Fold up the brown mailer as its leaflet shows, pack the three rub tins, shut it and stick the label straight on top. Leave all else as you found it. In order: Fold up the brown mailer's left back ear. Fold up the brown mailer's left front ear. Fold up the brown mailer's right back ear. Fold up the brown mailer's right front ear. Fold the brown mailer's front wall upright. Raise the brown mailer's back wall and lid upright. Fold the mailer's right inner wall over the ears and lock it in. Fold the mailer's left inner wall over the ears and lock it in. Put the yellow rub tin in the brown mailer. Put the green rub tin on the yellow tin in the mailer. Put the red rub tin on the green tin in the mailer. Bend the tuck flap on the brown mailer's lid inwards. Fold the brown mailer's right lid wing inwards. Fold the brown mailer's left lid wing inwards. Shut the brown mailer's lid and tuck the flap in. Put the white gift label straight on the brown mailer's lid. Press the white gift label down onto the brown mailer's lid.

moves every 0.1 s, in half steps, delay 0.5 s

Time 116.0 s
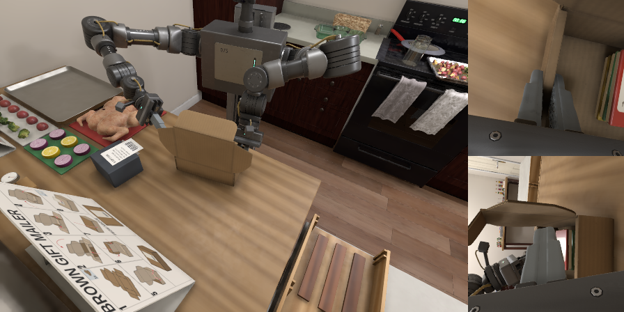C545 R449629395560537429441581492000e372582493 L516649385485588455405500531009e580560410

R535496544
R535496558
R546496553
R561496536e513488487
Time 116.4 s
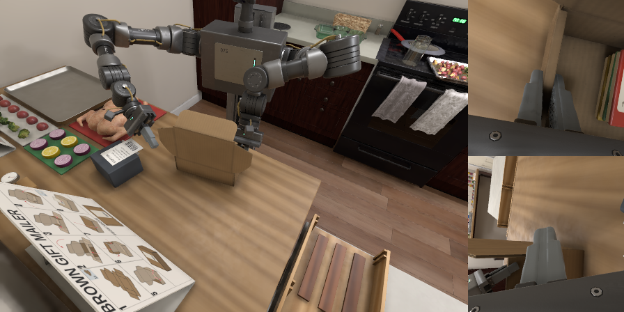C545 R448632383558542431436577493000e379581483 L516649385485588455405500531009e580560411

R570498518e526486468
R574498495
R568498475
R555500460
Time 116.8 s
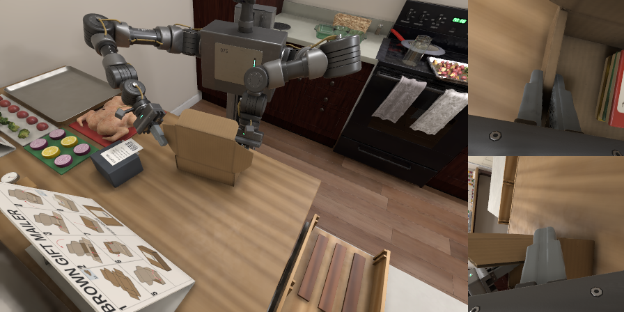C545 R455631391558542430436577493000e377580485 L516649386485588455405500532009e581560410

R541500453
R519502453
R502500460
R496500476
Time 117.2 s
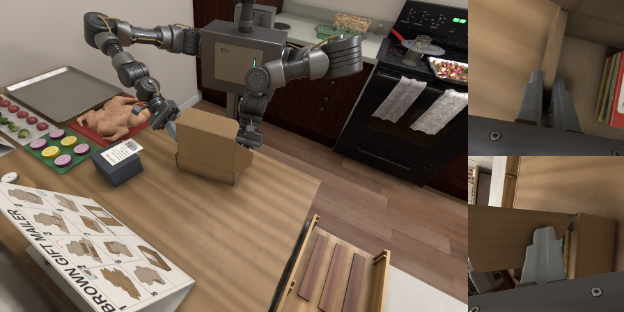C545 R467631393558542430436576493000e383578478 L517649386484588455405500532009e581560410

hold
hold
hold
R501498523e493486512
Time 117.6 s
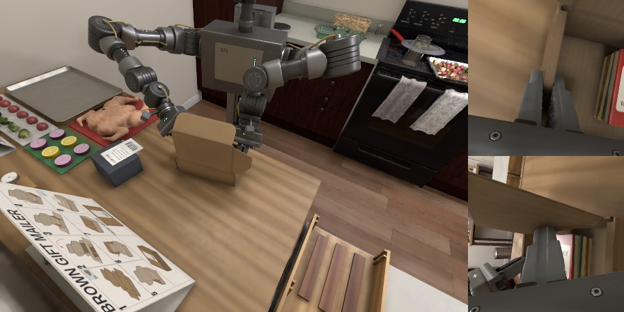C545 R474631384558542431436577493000e389579471 L517649385486588454405500530009e580560411

R503498551e484486523 L499500503500504500521
R496502583
R487506598502500503534 L501500502500502500500
R483512582507504514500
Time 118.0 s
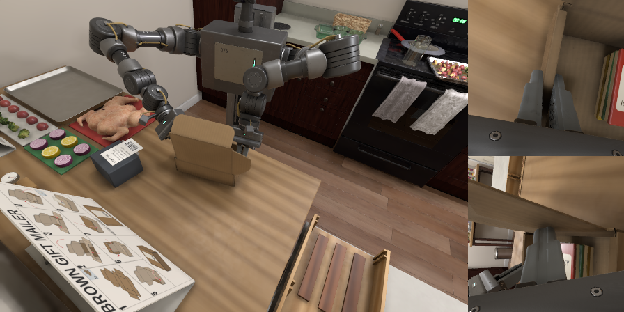C545 R473632382559542431436577493000e389579471 L516649385486588455405500530009e580560411

R487514552514506527500 L500496500
R495514525518508534500e551410487 L502476499
R498512511520508537500e572402475 L502454496501498502500
R497510507520510540500 L504438492502498511500
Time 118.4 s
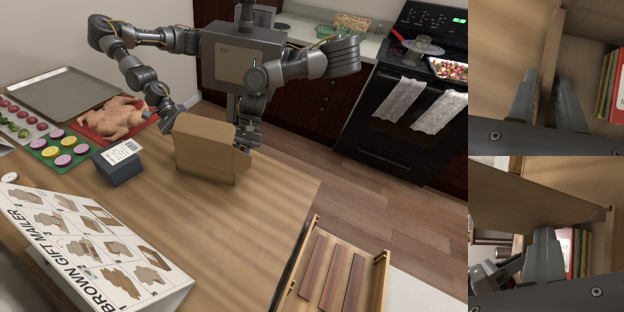C545 R472632396558543430436576493003e384577478 L516649386485588455405500531030e580560411

R495510506520510540500 L509442489505502521500
R495510506520510540500 L514460481504506531500
R495508503521510539500 L519478475504508538470
R496508505521512539500 L519492475507510542500
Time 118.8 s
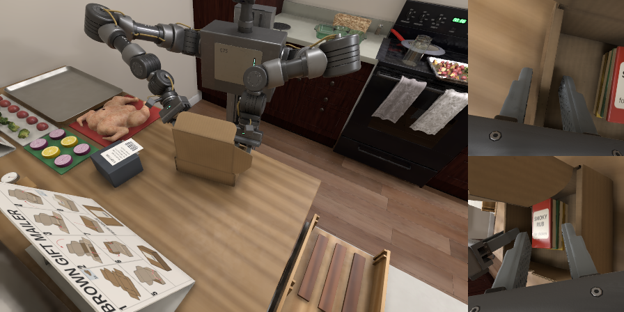C545 R471634403547557433424565502034e391563477 L517646385485588455405500531030e581557412

R495508506520512540500 L519492478507510542500
R496508508519510538500e615458480 L519492478505510540500
R496510508518508536500 L519490478504510541500
R495532506516508530500 L520490476504510541500e594568528
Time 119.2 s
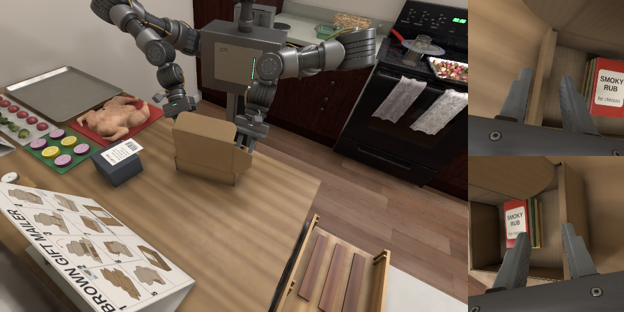C545 R469636405525575439410541515034e409548472 L518636383471586457407485532030e599559413

R496556505512506521500 L520488476505510543500
R497564502508504512500e527542458 L519488478507510542500
R498552501502500503466e499550462 L516488474505510540500
R498530501e490534478 L515488468503510539500
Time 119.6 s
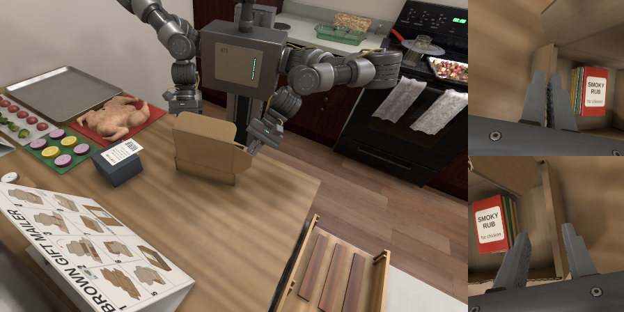C545 R468638406500586449404514525034e430540468 L522635378446576463417459537000e622574416

R498512501e494514492 L508488458503510537500
Re502502499 L488494440502506525500
L467502430
R500500500500500500500 L449506457499500503500
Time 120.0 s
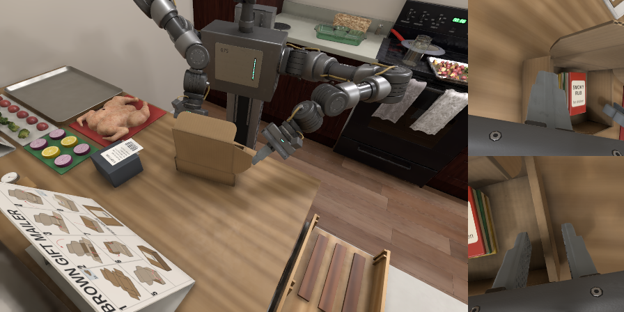C545 R468648406486589456404500529034e438546460 L526632374425559470434436540000e636586422

R497500499 L451504499
L477498537
L502496557
L505496567
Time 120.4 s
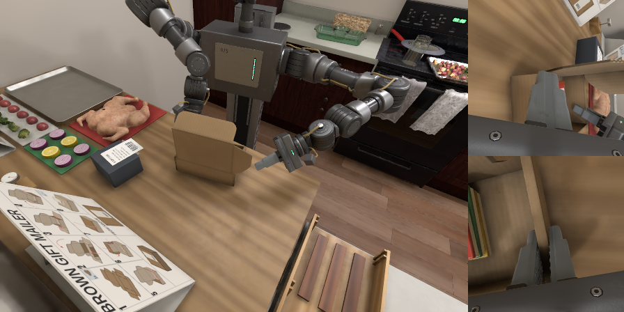C545 R468650407487588455404500529009e437548459 L526631364413542476451424542000e634593419

L491496569
L468496563e497490499
L451496553
L437498536
